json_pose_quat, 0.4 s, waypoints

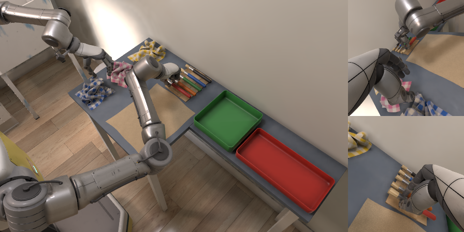R 771 -19 42, 6 0 -100, 100 0 6, 3, tips 16 37 134, 17 64 135, 7 48 68, -11 47 60. L 544 159 153, -5 -10 -99, -86 50 0, 44, tips 14 -21 134, 25 -81 136, 6 -81 136, -11 -81 131. Base. Camera 262 -660 968, 35 44 -83, 72 -69 -7
{"right": {"position": [0.771, -0.019, 0.042], "rotation": [0.021, 0.707, 0.707, 0.020], "gripper": 0.003, "thumb": [0.016, 0.037, 0.134], "index": [0.017, 0.064, 0.135], "middle": [0.007, 0.048, 0.068], "ring": [-0.011, 0.047, 0.060]}, "left": {"position": [0.544, 0.159, 0.153], "rotation": [0.047, 0.498, -0.865, 0.029], "gripper": 0.044, "thumb": [0.014, -0.021, 0.134], "index": [0.025, -0.081, 0.136], "middle": [0.006, -0.081, 0.136], "ring": [-0.011, -0.081, 0.131]}, "base": [0.000, 0.000, 0.000]}

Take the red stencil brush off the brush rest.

{"right": {"position": [0.770, -0.019, 0.049], "gripper": 0.000, "thumb": [0.017, 0.048, 0.131], "index": [0.018, 0.054, 0.131], "middle": [0.007, 0.048, 0.067]}, "left": {"thumb": [0.014, -0.020, 0.134]}}
